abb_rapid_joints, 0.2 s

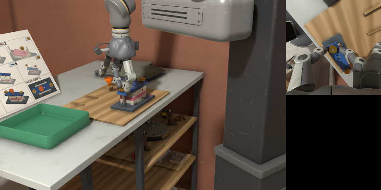R joints -2 51 1 118 -8 11 9, 510 22 101, 4 0 -100, 100 -6 4, 36, tips 0 -31 176, 30 123 158, 0 28 178, -30 122 159. Torso joints 959. Base. Camera -502 586 470, 79 -51 -33, -55 -84 -3
MoveAbsJ [-2.4,51.2,0.6,117.6,-8.1,10.6,9.2], vmax, fine, tool0;
g_MoveTo 35.7;
Set_thumb [0.0,-30.6,175.6];
Set_index [30.3,123.3,158.3];
Set_middle [0.0,28.4,178.0];
Set_ring [-30.3,122.2,159.2];
Set_torso [958.9];
Set_base [0.0,0.0,0.0];

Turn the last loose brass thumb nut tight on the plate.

MoveAbsJ [1.4,51.4,4.4,117.5,-21.8,11.6,-7.9], vmax, fine, tool0;
g_MoveTo 36.3;
Set_thumb [0.0,-30.5,175.7];
Set_index [30.3,125.3,156.4];
Set_middle [0.0,28.5,177.9];
Set_ring [-30.3,125.7,155.8];
